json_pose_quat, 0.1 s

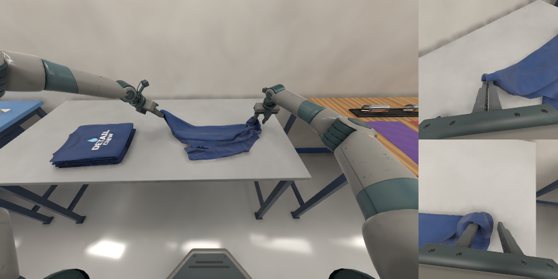R 860 -322 843, 34 0 -94, 0 -100 0, 55. L 813 284 930, 52 -24 -82, -42 -91 0, 4. Base. Head 0 45. Camera 139 0 1409, 70 0 -71, 0 -100 0
{"right": {"position": [0.860, -0.322, 0.843], "rotation": [0.002, 0.985, 0.002, 0.172], "gripper": 0.055}, "left": {"position": [0.813, 0.284, 0.930], "rotation": [0.066, 0.932, -0.204, 0.293], "gripper": 0.004}, "base": [0.000, 0.000, 0.000], "head": [-0.001, 0.785]}

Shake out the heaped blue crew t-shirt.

{"right": {"position": [0.859, -0.325, 0.853]}, "left": {"gripper": 0.000}}
